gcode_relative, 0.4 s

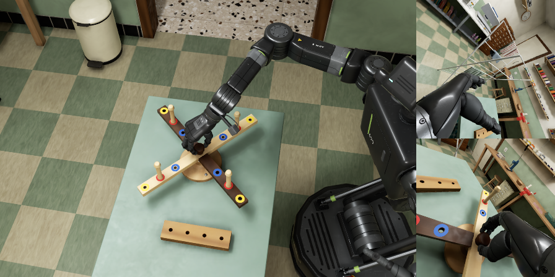R 630 -157 110, 1 0 -100, 97 23 0, 27, tips 13 24 124, 26 65 126, 6 68 126, -10 43 56, -22 42 51. L 329 421 377, 88 -46 -6, -42 -84 34, 96, tips 15 12 123, 21 -106 124, 4 -106 125, -13 -107 122, -28 -104 102. Base. Camera 686 693 1464, -6 -54 -84, -99 16 -4

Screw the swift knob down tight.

T1 G91 G1 X0.0 Y0.0 Z0.0 A0.0 B0.0 C0.0 S41.0
T1 M100 (thumb) 0.3 -9.2 0.1
T1 M100 (index) 0.5 12.9 -0.7
T1 M100 (middle) 0.1 10.7 -0.6
T1 M100 (ring) 0.1 -1.3 2.1
T1 M100 (little) -0.4 -1.0 1.0
T2 G91 G1 X-0.1 Y-0.3 Z0.1
